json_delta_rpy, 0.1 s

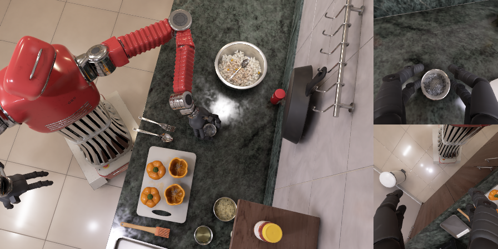R 380 -200 290, 0 0 -100, 0 100 0, 126, tips 18 -74 147, 18 74 147, -18 74 147, -18 -74 147. L 498 496 34, 57 30 -76, 46 -89 0, 47, tips 18 32 147, 18 -31 146, -18 -34 147, -18 34 147. Camera 727 224 1412, -22 14 -97, 53 85 0

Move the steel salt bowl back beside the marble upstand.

{"left": {"position": {"x": 2.7, "y": 2.2, "z": 4.0}, "middle": {"middle_x": 0.0, "middle_y": 1.3, "middle_z": 0.3}, "ring": {"ring_x": 0.0, "ring_y": -1.3, "ring_z": 0.3}}}
